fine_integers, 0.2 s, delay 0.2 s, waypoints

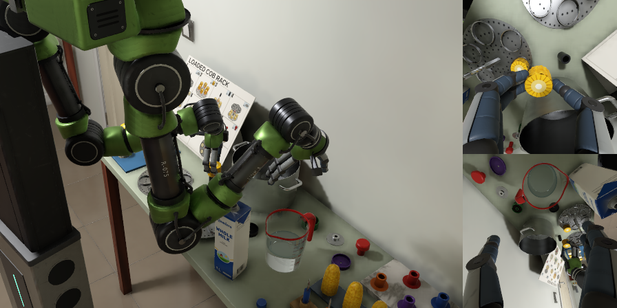R 445 -322 1167, 18 29 -94, -86 50 -1, 126, tips 0 -75 145, 12 74 147, -12 74 147. L 485 16 991, 0 0 -100, 88 48 0, 35, tips 0 26 145, 12 -25 146, -12 -26 146. Base. Camera -398 -859 1902, 61 55 -57, 69 -72 3
44543,-32158,116669,-14071,24444,2384,12610,0,-7538,14532,1151,7370,14671,-1152,7369,14671,48479,1588,99141,16090,26976,28,3483,0,2605,14488,1151,-2527,14598,-1152,-2649,14641,0,0,0

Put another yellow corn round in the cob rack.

44520,-32159,116678,-13975,24390,2295,12610,0,-7595,14556,1152,7360,14675,-1151,7360,14675,43961,-6935,95591,16048,27006,-109,2076,0,1341,14143,1152,-1681,14362,-1151,-1663,14375,7,-27,-4
